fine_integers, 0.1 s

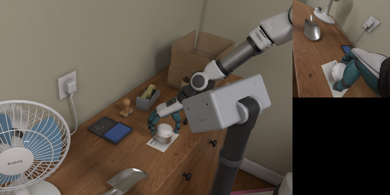R 686 199 50, 0 -1 -100, 15 99 -1, 72, tips 15 3 124, 21 90 125, 4 90 125, -13 90 122. Camera -188 502 781, 82 -20 -54, -19 -98 8
68634,19905,5014,2293,31327,-224,7215,1487,315,12399,2099,9033,12514,408,9028,12514,-1299,8960,12169

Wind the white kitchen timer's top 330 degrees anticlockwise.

68772,19767,5078,-4807,31049,-57,7113,1490,340,12403,2055,9027,12519,419,9041,12515,-1299,8956,12168
